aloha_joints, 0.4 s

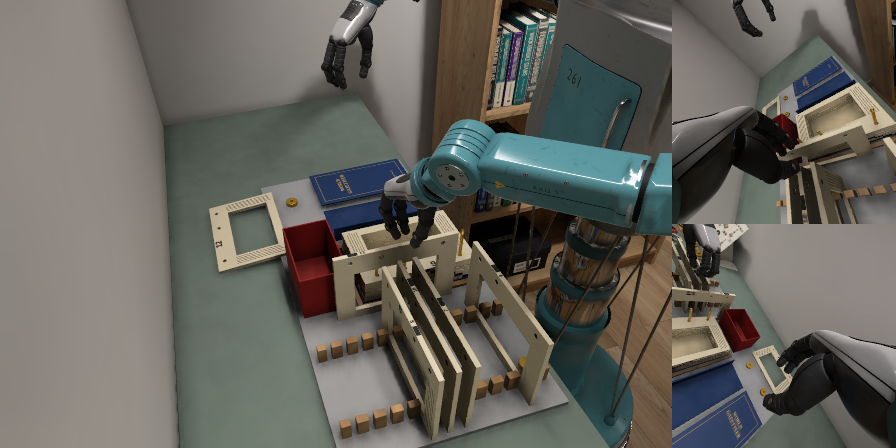R joints 92 64 -76 116 77 -69 30, 478 -241 312, 0 0 -100, 91 42 0, 45, tips 15 17 124, 24 77 125, 6 77 125. L joints 91 42 -93 93 102 -50 -25, 506 126 210, 0 1 -100, -35 94 1, 17, tips 15 -31 124, 24 -62 126, 6 -63 125. Torso joints 398. Base. Camera 756 698 748, -18 -75 -64, -96 28 -5
[1.580, 0.741, -1.630, 1.618, 1.780, -0.879, -0.440, 0.17, 0.015, -0.031, 0.124, 0.024, -0.062, 0.126, 0.006, -0.063, 0.125, 1.598, 1.112, -1.323, 2.028, 1.341, -1.197, 0.524, 0.47, 0.015, 0.017, 0.124, 0.024, 0.077, 0.125, 0.006, 0.077, 0.125, 0.398, 0.000, 0.000, 0.000]

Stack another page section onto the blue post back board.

[1.623, 0.860, -1.698, 1.792, 1.505, -0.793, 0.043, 0.18, 0.015, -0.031, 0.124, 0.024, -0.062, 0.125, 0.006, -0.063, 0.125, 1.594, 1.112, -1.325, 2.028, 1.336, -1.194, 0.525, 0.48, 0.014, 0.017, 0.124, 0.024, 0.077, 0.125, 0.006, 0.076, 0.125, 0.400, 0.000, 0.000, 0.000]
